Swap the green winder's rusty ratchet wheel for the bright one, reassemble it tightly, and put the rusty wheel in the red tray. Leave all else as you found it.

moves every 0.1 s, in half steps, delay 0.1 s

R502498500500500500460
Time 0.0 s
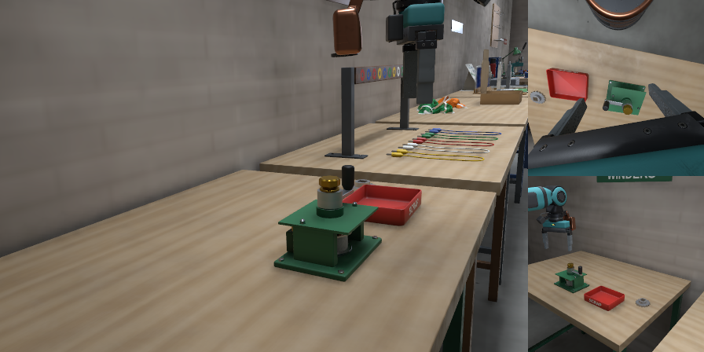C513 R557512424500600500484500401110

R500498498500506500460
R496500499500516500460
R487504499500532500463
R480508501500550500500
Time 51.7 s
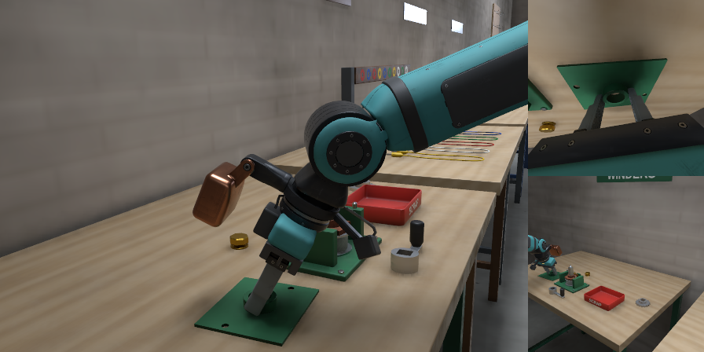C513 R493571385453588511476500403054

hold
R502496500
R502482500
R502464502
R508438506
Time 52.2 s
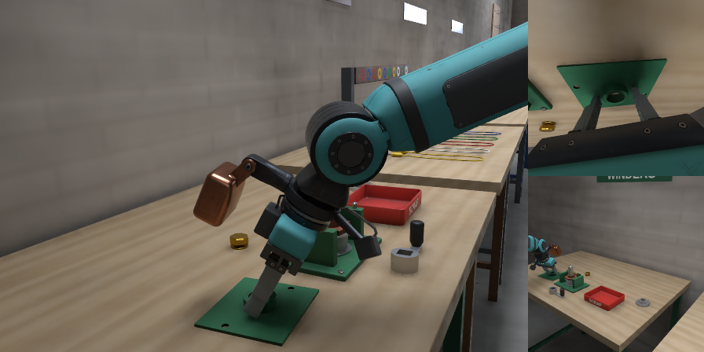C513 R493569385453588511476500403054

R514418517500502500500
R530406540500504500500
R547408563500506500500
R559420581500508500500
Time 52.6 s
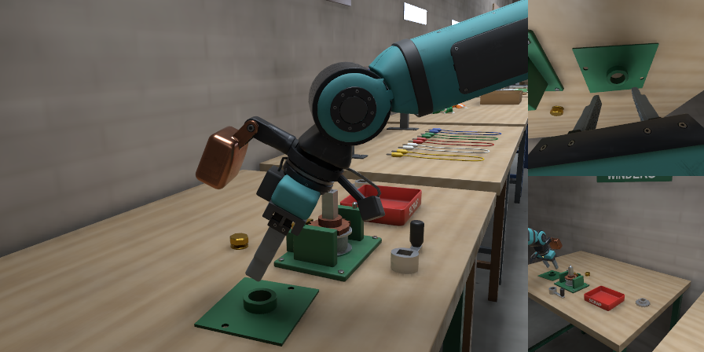C513 R497555390453588512474500403054

R568432591500508500500
R569438595500510500500
R571440595502510500500
R571442595502510500500
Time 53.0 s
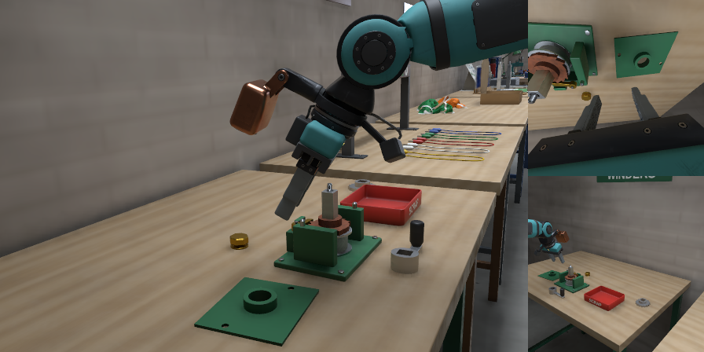C513 R508543406454588514469499405054

R571452595502510500500
R562494584500508500500
R550538569502508500500
R530574540
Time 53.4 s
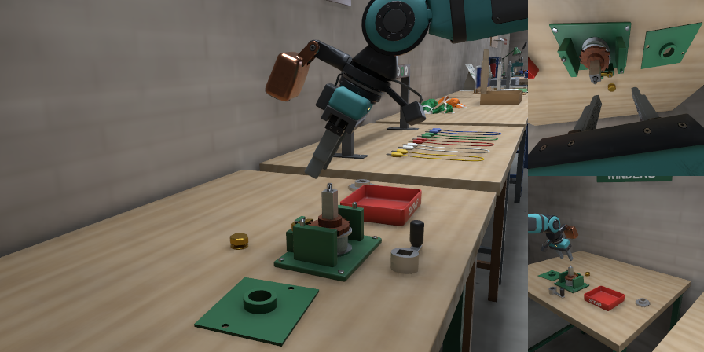C513 R520538423454587517464499407054

R514586517
R505580503
R502568500
R502548500500500500500
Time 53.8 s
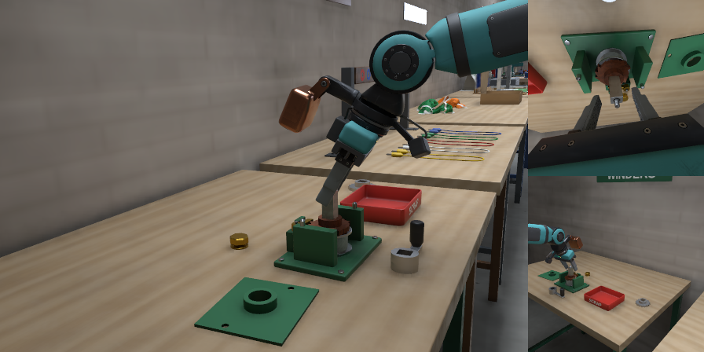C513 R523553427455587518463500407054

R502532498
R503516497
hold
R502498500
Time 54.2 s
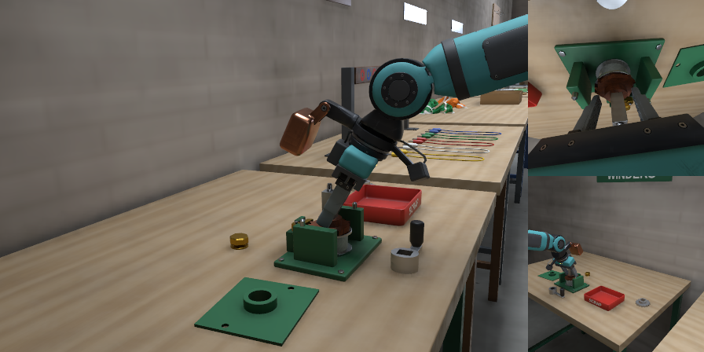C513 R523559426455588518463500407054

hold
hold
R502496500500500500460
R502496500500500500460
R502496500500500500460
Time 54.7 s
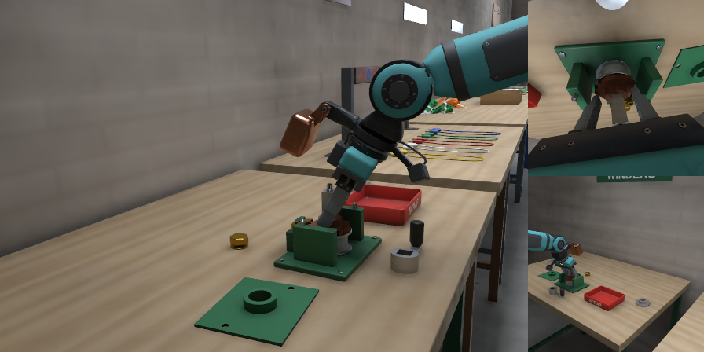C513 R523559427455588518463500407040

R502498500500500500490
R502496500500500500490
R502484500500500500490
R502466500
R502442500
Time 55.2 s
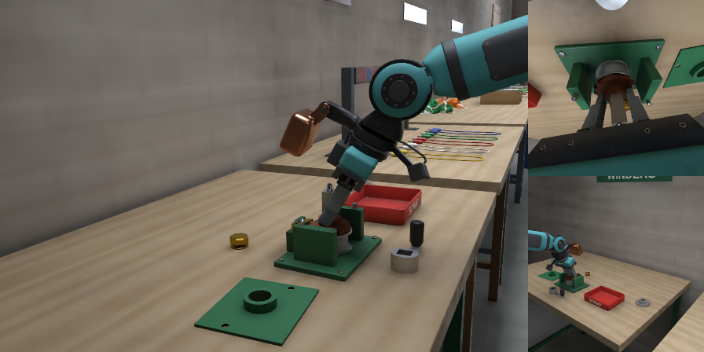C513 R523558427455588518463500407037

R502424500
R502412500
R505410503
R517420523500504500500
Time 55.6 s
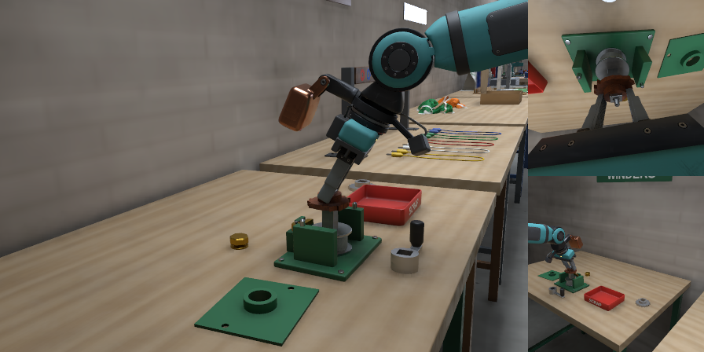C513 R523545427455588518463500407037

R533436548500510500500
R552472574500516500500
R563504590500520500500
R570526601502524500500
